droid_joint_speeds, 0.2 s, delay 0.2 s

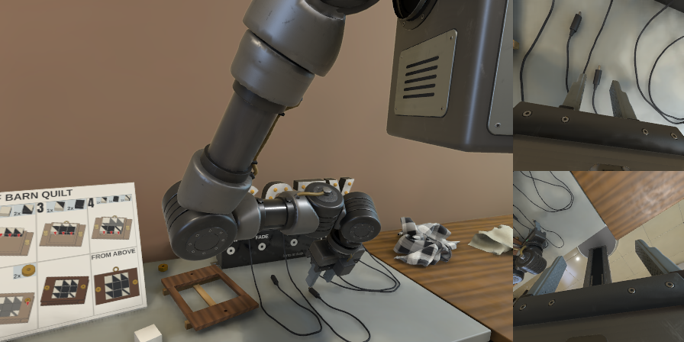R joints 116 18 -97 133 -74 19 -153, 371 -112 411, 0 0 -100, 0 -100 0, 110. L joints 16 31 -62 113 -25 -93 115, 392 200 53, 44 23 -87, 46 -89 0, 38. Torso joints 899. Camera -298 329 432, 98 3 -19, 4 -100 2

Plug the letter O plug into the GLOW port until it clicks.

[0.00, 0.00, 0.00, -0.01, 0.00, 0.00, -0.01, 0.00, 0.16, 0.04, -0.19, -0.23, -0.01, 0.22, 0.17, 0.79, 0.000]
